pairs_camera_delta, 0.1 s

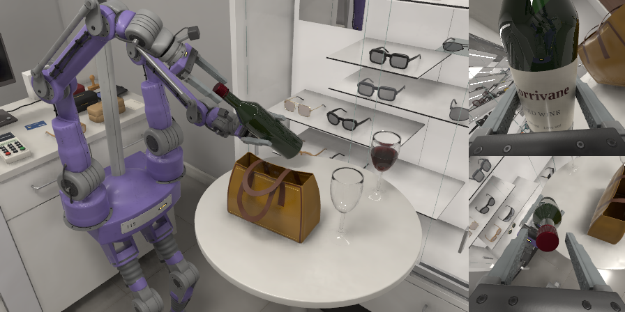R -38 -173 1114, 73 52 45, -18 77 -61, 60. L 109 -71 1183, 57 14 -81, -49 85 -20, 71. Camera 1803, -3 -85 -53

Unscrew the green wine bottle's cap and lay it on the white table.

R: position x=-1 y=-1 z=+0 rotation rx=-0.1 ry=+0.0 rz=+0.0 | L: position x=+0 y=-1 z=-1 rotation rx=+0.0 ry=+0.1 rz=-0.1 grip=-10
